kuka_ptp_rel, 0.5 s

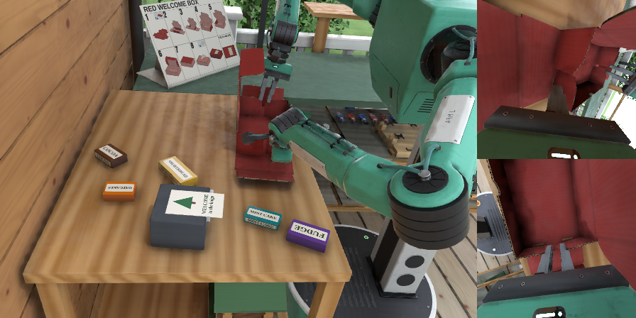R joints 107 49 -126 134 72 -53 -1, 437 -166 74, 18 22 -96, 98 -5 17, 16. L joints 66 60 -91 126 94 -41 51, 416 109 47, -3 -70 -71, -4 -71 70, 0. Torso joints 634. Base. Camera 571 1011 605, -5 -83 -55, -100 0 8

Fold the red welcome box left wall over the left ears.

R: PTP_REL {A1 -0.01, A2 -0.02, A3 0.00, A4 -0.06, A5 0.05, A6 0.02, A7 -0.05}
R: GRIP(17.2)
L: PTP_REL {A1 2.89, A2 12.72, A3 3.53, A4 -1.73, A5 10.66, A6 -6.60, A7 -13.69}
L: GRIP(0.1)
